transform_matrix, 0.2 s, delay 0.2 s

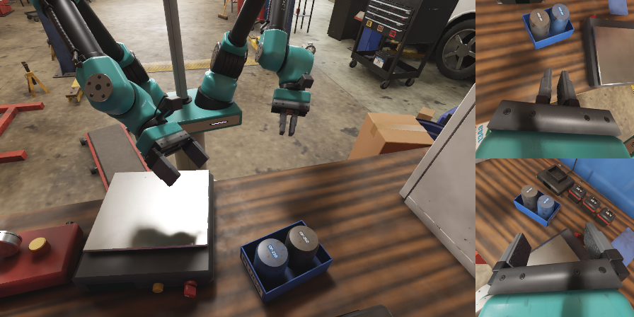R 688 -112 1061, 75 46 -48, 63 -71 31, 94. L 617 169 1046, 66 -39 -65, -48 -88 4, 14. Camera 1082 -161 1431, -69 29 -66, 36 93 3
right matrix: 0.197 0.631 0.750 0.688 0.539 -0.709 0.455 -0.112 0.819 0.315 -0.479 1.061; gripper: 0.094
left matrix: 0.585 -0.475 0.657 0.617 -0.281 -0.879 -0.385 0.169 0.761 0.040 -0.648 1.046; gripper: 0.014

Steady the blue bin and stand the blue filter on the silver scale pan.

right matrix: 0.126 0.729 0.673 0.716 0.492 -0.635 0.596 -0.086 0.861 0.256 -0.439 1.054
left matrix: 0.546 -0.397 0.737 0.642 -0.191 -0.916 -0.352 0.163 0.815 0.052 -0.577 1.033
